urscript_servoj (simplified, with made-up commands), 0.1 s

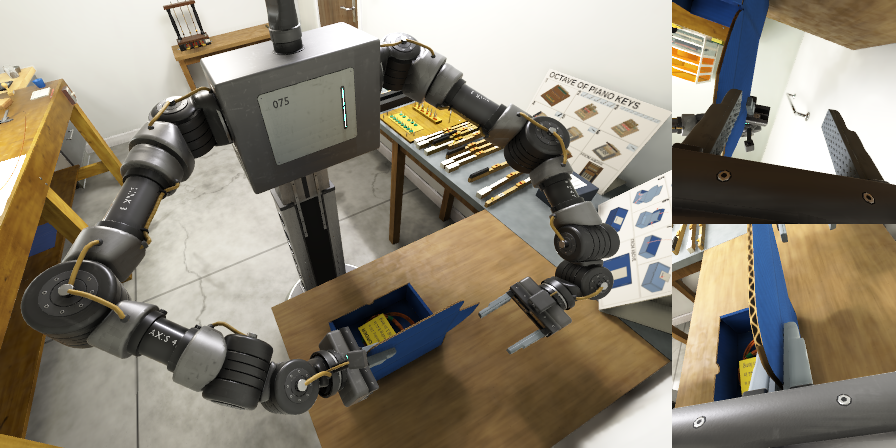R joints 83 36 -108 89 -17 31 -111, 562 -76 1031, -4 87 -50, 99 -2 -11, 3. L joints 66 32 -93 51 -29 63 44, 618 162 973, -5 -97 -26, 99 -2 -10, 72. Torso joints 840. Base. Camera 752 -210 1632, -64 24 -73, 44 89 -10
right: servoj([1.4470, 0.6364, -1.8864, 1.5504, -0.3046, 0.5416, -1.9287])
right: rq_move(249)
left: servoj([1.1554, 0.5541, -1.6149, 0.8979, -0.5045, 1.1063, 0.7683])
left: rq_move(87)
set_torso([0.840])
set_base([0.000, 0.000, 0.0000])

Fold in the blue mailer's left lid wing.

right: servoj([1.4465, 0.6367, -1.8860, 1.5520, -0.3043, 0.5392, -1.9276])
right: rq_move(255)
left: servoj([1.1176, 0.6143, -1.5499, 1.0518, -0.5187, 1.0048, 0.7836])
set_base([0.000, 0.000, 0.0003])
